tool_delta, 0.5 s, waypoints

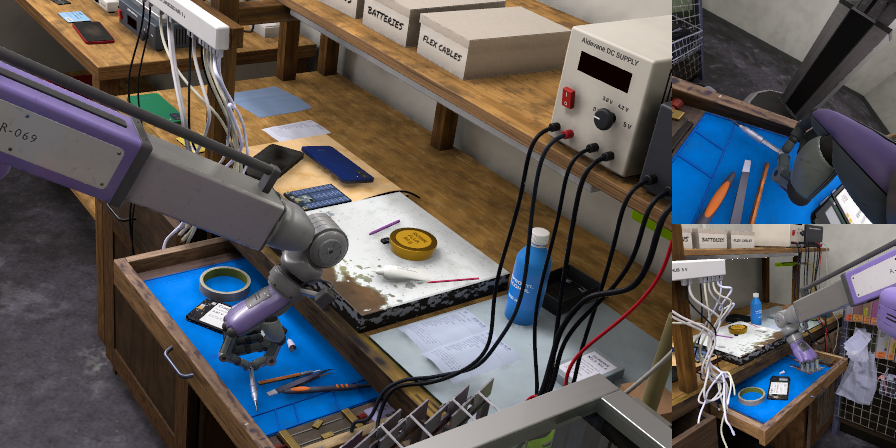R -40 913 1176, 7 99 -14, -97 3 -25, 0, tips 18 39 104, 19 55 103, 7 33 81, -8 30 73, -17 31 65. Camera 934, 5 48 88, 99 -10 0

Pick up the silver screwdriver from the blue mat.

R486470506513494502500t500507496i501494497m500498492r500498493l501500493
